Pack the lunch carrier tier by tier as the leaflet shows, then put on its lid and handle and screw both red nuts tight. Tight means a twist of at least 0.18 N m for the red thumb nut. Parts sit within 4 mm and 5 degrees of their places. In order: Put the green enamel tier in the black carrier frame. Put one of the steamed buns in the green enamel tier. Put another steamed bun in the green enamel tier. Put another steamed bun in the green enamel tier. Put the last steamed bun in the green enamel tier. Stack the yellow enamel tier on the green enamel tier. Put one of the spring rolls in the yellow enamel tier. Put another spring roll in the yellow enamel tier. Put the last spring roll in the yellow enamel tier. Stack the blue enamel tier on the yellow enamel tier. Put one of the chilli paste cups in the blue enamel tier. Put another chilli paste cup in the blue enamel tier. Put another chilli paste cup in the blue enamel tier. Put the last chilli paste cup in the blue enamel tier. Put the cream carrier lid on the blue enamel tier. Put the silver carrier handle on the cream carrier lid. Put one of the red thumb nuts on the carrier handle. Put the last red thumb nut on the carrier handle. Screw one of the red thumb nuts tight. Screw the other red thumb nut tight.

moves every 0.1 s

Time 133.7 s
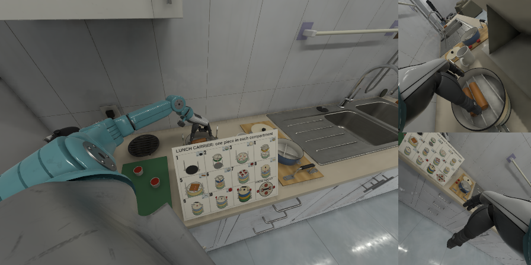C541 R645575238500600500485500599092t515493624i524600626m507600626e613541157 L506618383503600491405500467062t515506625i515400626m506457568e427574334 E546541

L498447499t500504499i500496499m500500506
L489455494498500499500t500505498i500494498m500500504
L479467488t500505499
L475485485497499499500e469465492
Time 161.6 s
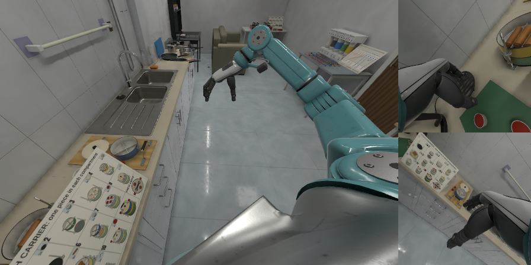C544 R524574377500600500400500507092t515493624i524600626m507600626e590553328 L352637219500600500596500471035t515488625i515418625m506456574e427598160 E469545

B506473546
B507471551
B508468556
B510465561
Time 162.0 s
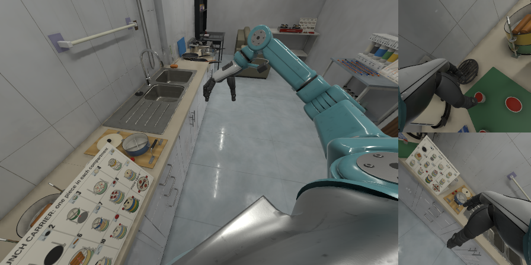C544 R524574377500600500400500507092t515493624i524600626m507600626e590553329 L352637219500600500596500471035t515488625i515418625m506456574e427598161 E469545

B510462566
B511460569
B511458573
B512456576
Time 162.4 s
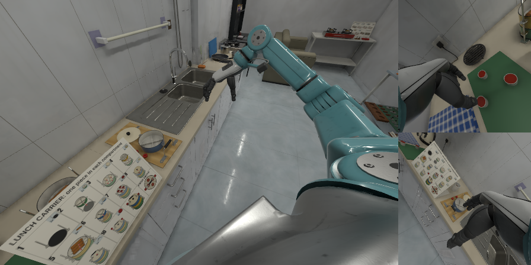C544 R524574377500600500400500507092t515493624i524600626m507600626e589553328 L352637219500600500596500471035t515488625i515418625m506456574e427598160 E469545

B513454579
B513453581
B513452582
B514452583
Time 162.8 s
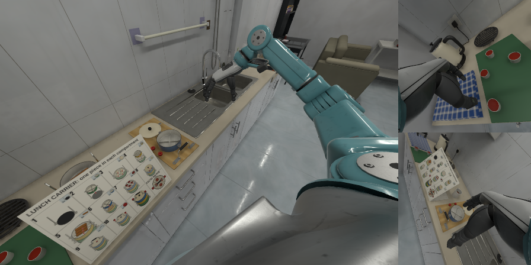C544 R524574377500600500400500507092t515493624i524600626m507600626e589553328 L352637219500600500596500471035t515488625i515418625m506456574e426598160 E469545

B514451585
B514451585
B514451585
B514452584
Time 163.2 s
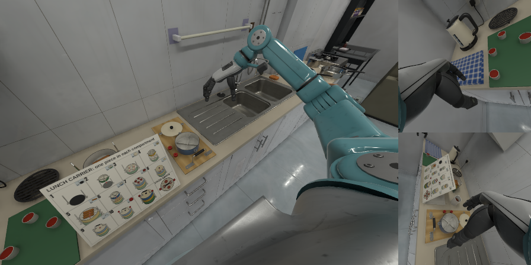C544 R524574377500600500400500507092t515493624i524600626m507600626e589553328 L352637219500600500596500471035t515488625i515418625m506456574e426598160 E469545

B513452583
B513453581
B513454579
B512456576
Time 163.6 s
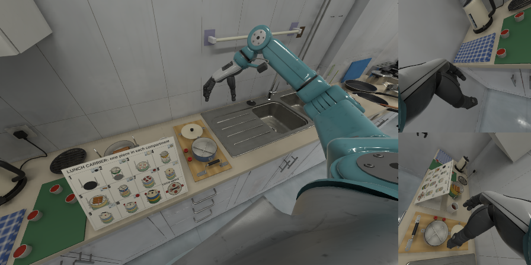C544 R524574377500600500400500507092t515493624i524600626m507600626e589553328 L352637219500600500596500471035t515488625i515418625m506456574e426598160 E469545

B511458573
B511460570
B510462566
B509464561
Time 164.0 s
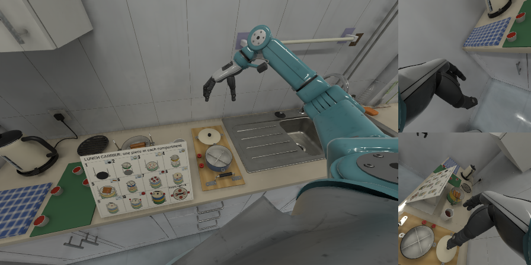C544 R524574377500600500400500507092t515493624i524600626m507600626e589553328 L352637219500600500596500471035t515488625i515418625m506456574e427598160 E469545

B509467556
B508470551
B507473546
B505477541
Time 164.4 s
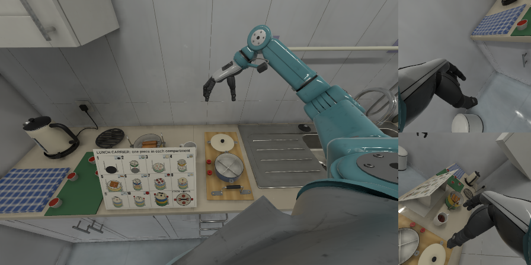C544 R524574377500600500400500507092t515493624i524600626m507600626e589553328 L352637219500600500596500471035t515488625i515418625m506456574e427598160 E469545

B504480535
B504483529
B503487523
B502491516
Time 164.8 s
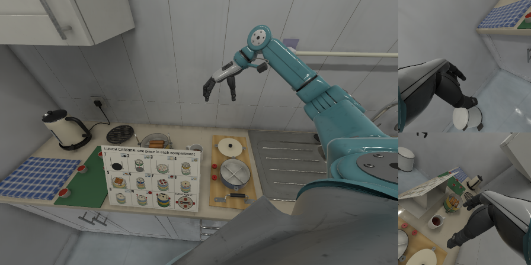C544 R524574377500600500400500507092t515493624i524600626m507600626e589553328 L352637219500600500596500471035t515488625i515418625m506456574e426598160 E469545

B501494510
hold
hold
hold
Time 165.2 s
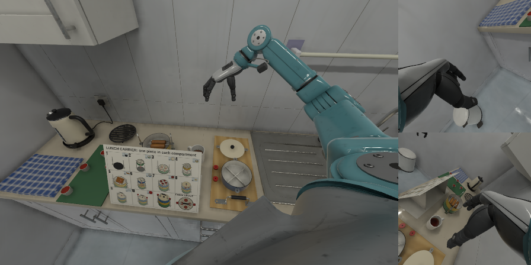C544 R524574377500600500400500507092t515493624i524600626m507600626e589553328 L352637219500600500596500471035t515488625i515418625m506456574e426598160 E469545

hold
hold
R501502500
R504509497500497500500
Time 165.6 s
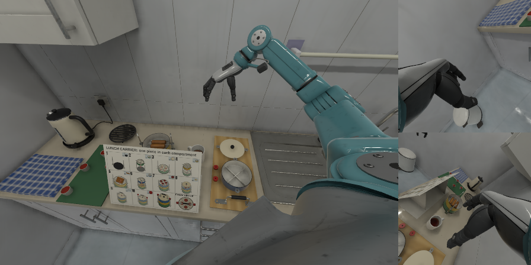C544 R524574377500600500400500507092t515493624i524600626m507600626e590553328 L352637219500600500596500471035t515488625i515418625m506456574e427598160 E469545

R508517494500494500500
R513529490500492500500
R517538488500489500500
R519543486500487500500
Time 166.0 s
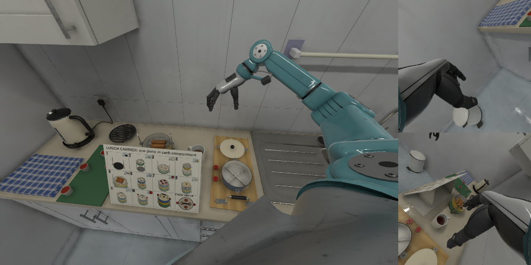C544 R529585374500600500400500496092t515493624i524600626m507600626e595556324 L352637219500600500596500471035t515488625i515418625m506456574e427598160 E469545

R520545486500487500500
R521546485500487500500
R521547484499486500500
R521547485499486500500
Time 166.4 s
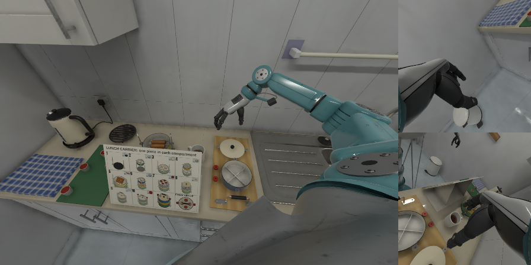C544 R538604367500600500403500477092t515493624i524600626m507600626e601559319 L352637219500600500596500471035t515488625i515418625m506456574e427598160 E469545

R520547485500486500500
R520546485500486500500
R521546485500486499500
R521546485500486499500e500510495
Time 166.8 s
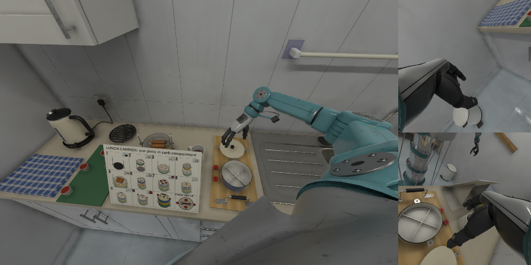C544 R546624361500600500409500458092t515493624i524600626m507600626e602563315 L352637219500600500596500471035t515488625i515418625m506456574e427598160 E469545

R520546485500487500500e498511496
R518547487500488500500
R515547489500490500500
R510545492500493499500
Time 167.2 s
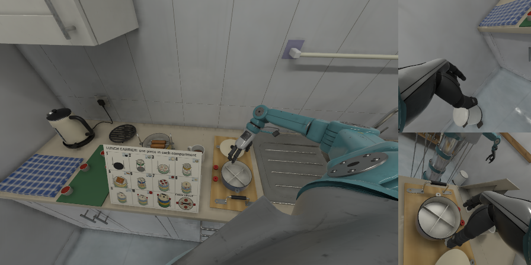C544 R554643355499600500418499443092t515493624i524600626m507600626e600570314 L352637219500600500596500471035t515488625i515418625m506456574e427598160 E469545

R506541495500496499500
R503533498
R501524499
R500513500
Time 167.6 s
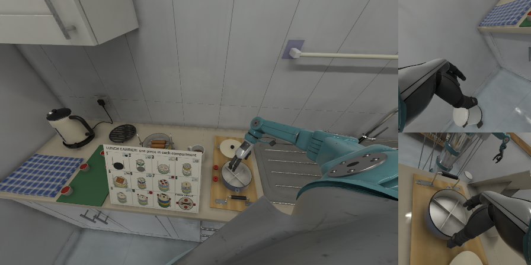C544 R555658354500600499420499440092t515493624i524600626m507600626e594578314 L352637219500600500596500471035t515488625i515418625m506456574e427598160 E469545

hold
hold
hold
R500509500
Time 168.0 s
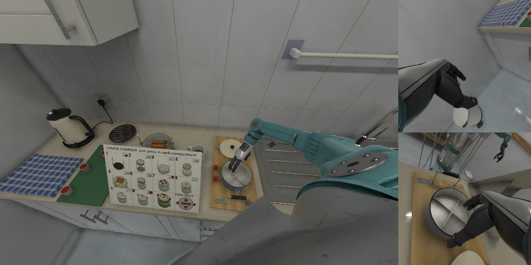C544 R555659354500600500420500440092t515493624i524600626m507600626e593578314 L352637219500600500596500471035t515488625i515418625m506456574e427598160 E469545

R501518500
R501523500
R500524501
R499522500
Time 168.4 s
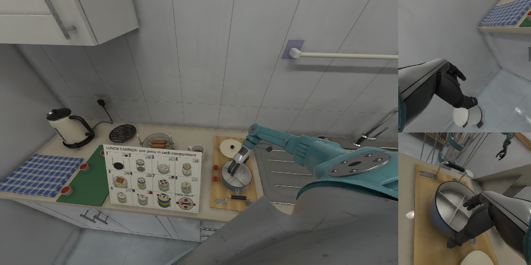C544 R556669354500600499420499440092t515493624i524600626m507600626e587583315 L352637219500600500596500471035t515488625i515418625m506456574e427598160 E469545

R500519500
R500511500
hold
hold
Ri500498500m500498500
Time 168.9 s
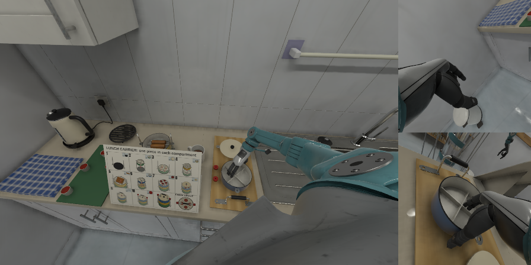C544 R556672354500600500420500440091t515493624i524598626m507599626e583585315 L352637219500600500596500471035t515488625i515418625m506456574e427598160 E469545

Ri500496500m500496500
Ri500496500
R500500500i500496500m500496500
Ri500496500m500496500
Ri500496500m500496500
Ri500496500m500496500
Ri500496500m500495500
Ri500501500
Rt500506501i499498500m500498499
Rt500520503i499492500m500493499
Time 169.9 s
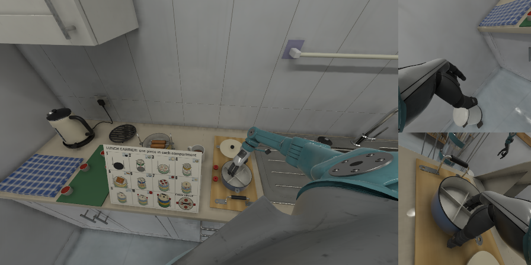C544 R555672354500600500420500440081t515495625i524591626m507591625e583585315 L352637219500600500596500471035t515488625i515418625m506456574e427598160 E469545

Rt501532502i499485500m500486498
Rt501532501i499483500m499483498
Rt501528499i499480499m499480497
Rt500524499i499479499
hold
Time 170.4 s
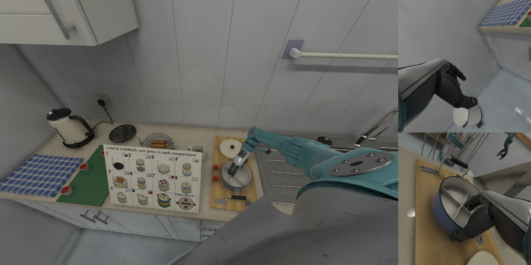C544 R555672354499600499420499440070t515505626i524590625m506591625e583585315 L352637219500600500596500471035t515488625i515418625m506456574e427598160 E469545

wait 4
R501501501
R501502502
hold
hold
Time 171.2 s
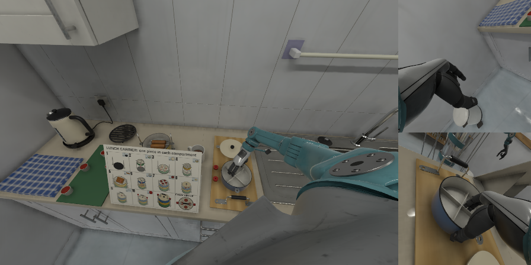C544 R556672354499600499420499440070t515505626i524591625m506591625e582586316 L352637219500600500596500471035t515488625i515418625m506456574e427598160 E469545

hold
R500489501
R500476501
R499460501e533477497
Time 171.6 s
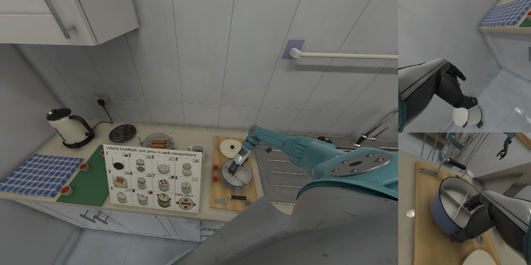C544 R556668354500600500420500440070t515505626i524590626m506590625e587583314 L352637219500600500596500471035t515488625i515418625m506456574e427598160 E469545

R497450502500501500500e532472499
R490447507500506500500e525473501
R481450514500510501500e512481505
R473459521499515501500e500489508
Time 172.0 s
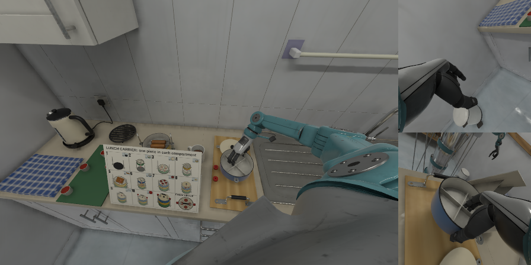C544 R552648358501600501416501446070t515505626i524590626m506590625e597573315 L352637219500600500596500471035t515488625i515418625m506456574e426598160 E469545

R468467526499518501500e492495510
R465472528499520501500e487498511
R464474527500520501500e486500511
R463476526500520501500e485500511
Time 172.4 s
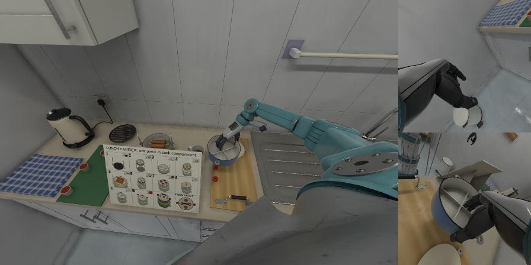C544 R538635369500600500404500471070t515505626i524590626m506590625e593572319 L352637219500600500596500471035t515488625i515418625m506456574e427598160 E469545

R461477524500519501500e483500511
R457479520500519501500e482500511
R454483517500520501500
R451487513500520501500
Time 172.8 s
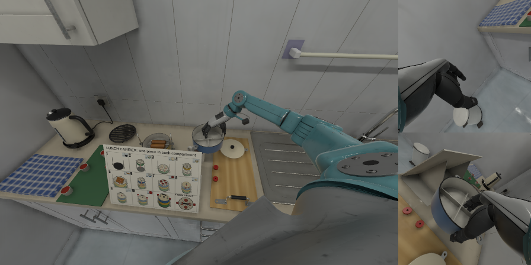C544 R521627378500600500400500498070t515505626i524590626m506590625e585572324 L352637219500600500596500471035t515488625i515418625m506456574e427598160 E469545

R449490509500520501500
R446493505500519501500
R444495503500519501500
R443496502501519501500
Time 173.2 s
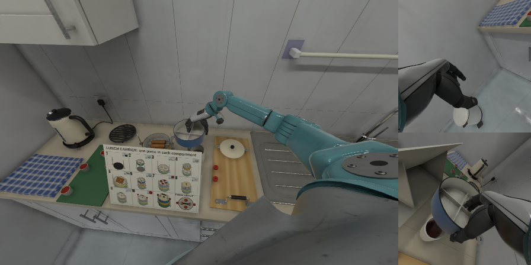C544 R499624381499600500403500526070t515505626i524590626m506590625e573574327 L352637219500600500596500471035t515488625i515418625m506456574e427598160 E469545

R443496502501519501500t502523499
R443496502500519501500
R443497502500519501500
R444497502501519500500
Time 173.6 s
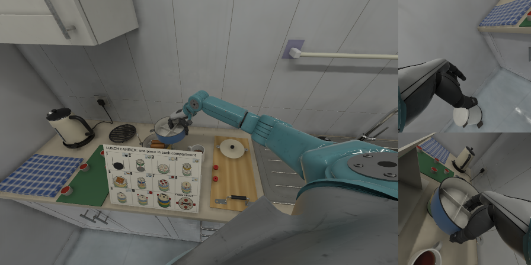C544 R475623382499600500414499551070t515504625i524589626m506589626e555576330 L352637219500600500596500471035t515488625i515418625m506456574e427598160 E469545

R446498501501518500500
R453503501501516501500
R463511501501512501500
R478520501501508500500
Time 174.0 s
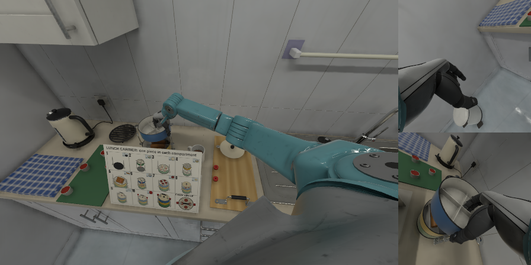C544 R455624383499600501428499569070t515504625i524589626m506589626e535575328 L352637219500600500596500471035t515488625i515418625m506456574e427598160 E469545

R490526500500504500500
R497527500
R499523500
R500513499
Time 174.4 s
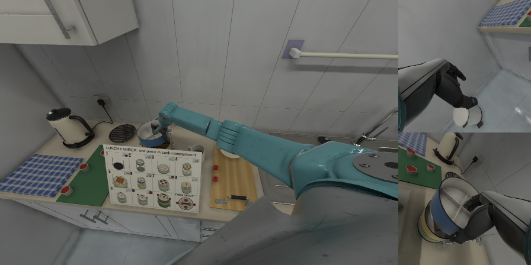C544 R452635383499600500430499572070t515504625i524588626m506589626e529577325 L352637219500600500596500471035t515488625i515418625m506456574e427598160 E469545

hold
hold
hold
hold
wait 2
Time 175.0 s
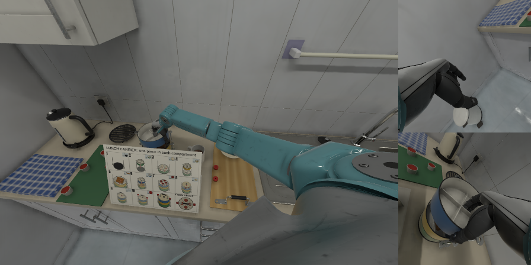C544 R452636383499600501430499572070t515504625i524588626m506589626e529578324 L352637219500600500596500471035t515488625i515418625m506456574e427598160 E469545

hold
R499502501501500502500
R498504501502500503500
R499504501
R499501500t501525500m500484498
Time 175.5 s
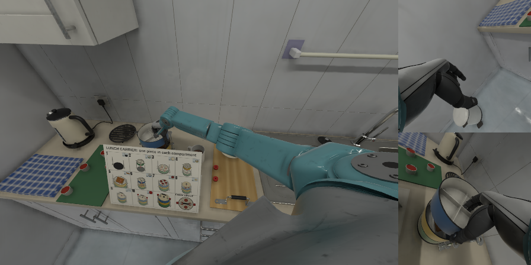C544 R452637384497600502430496572070t515504625i524588626m506589626e529579324 L352637219500600500596500471035t515488625i515418625m506456574e427598160 E469545

R500502500
R500503500
R500505500
R499504500
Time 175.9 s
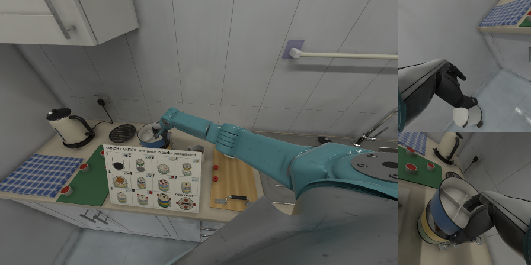C544 R452639384497600502430496572070t515503625i524588626m507589626e528579323 L352637219500600500596500471035t515488625i515418625m506456574e427598160 E469545

R500503500
hold
hold
hold
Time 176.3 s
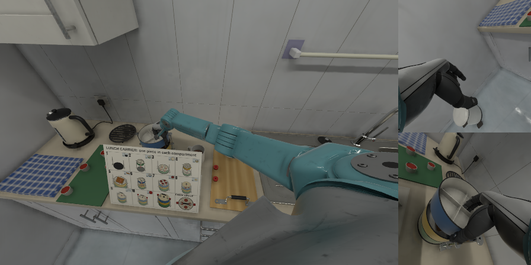C544 R452640384497600502430496572070t515503626i524588626m507589626e528579323 L352637219500600500596500471035t515488625i515418625m506456574e427598160 E469545

R500508500
R501516500
R501518499501501500500
R500513500
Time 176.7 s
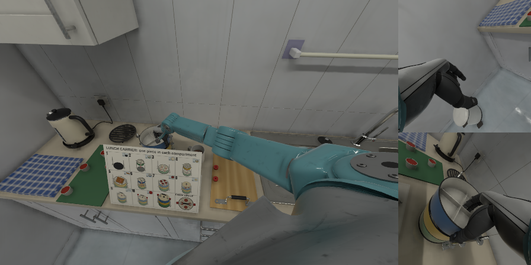C544 R452646384497600503431496572070t515503626i524588626m507589626e526580322 L352637219500600500596500471035t515488625i515418625m506456574e427598160 E469545

R500507500
R500502500500500501500
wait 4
R500500500t501512501i499491500m500491499
Rt499500500i500499500m500499500
Rt500499500i500501500m500501500
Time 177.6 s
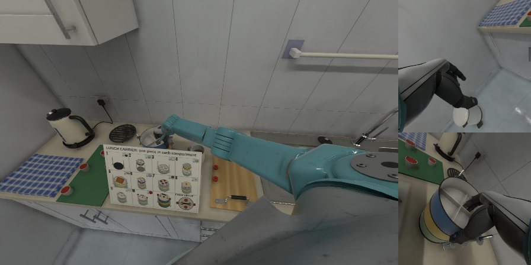C544 R452647384496600503431495572074t515501625i524590626m507590626e525580321 L352637219500600500596500471035t515488625i515418625m506456574e427598160 E469545

Rt500499500i500501500m500502500
Rt500499500i500502500m500502500
Rt500498501i500502500m500502500
Rt500497500i500504500m500503500
Rt500498500i500503500
hold
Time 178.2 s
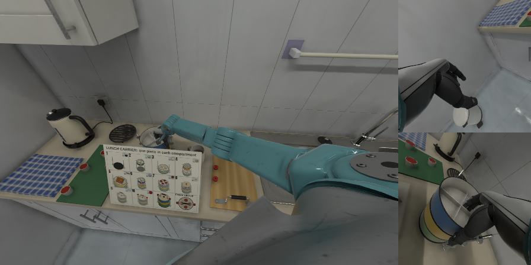C544 R452647384496600503431495572082t514497625i524595626m507594626e525580321 L352637219500600500596500471035t515488625i515418625m506456574e427598160 E469545

Rt501500500
R499494500
R499482500
R501468501e516494512
